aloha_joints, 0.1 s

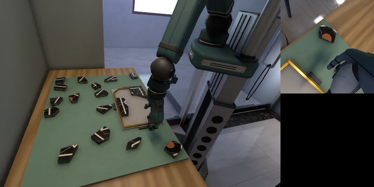R joints -64 50 104 21 -60, 286 407 89, 37 -44 -82, -42 71 -56, 53, tips 15 0 124, 15 93 125, 6 44 74. Torso joints 808. Base. Camera 261 866 515, 13 -82 -56, -97 -23 11
[-1.110, 0.881, 1.810, 0.359, -1.048, 0.55, 0.015, 0.000, 0.124, 0.015, 0.093, 0.125, 0.006, 0.044, 0.074, 0.808, 0.000, 0.000, 0.000]

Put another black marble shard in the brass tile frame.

[-1.166, 0.849, 1.905, 0.152, -0.726, 0.55, 0.015, 0.001, 0.124, 0.015, 0.093, 0.125, 0.006, 0.044, 0.074, 0.808, 0.000, 0.000, 0.000]
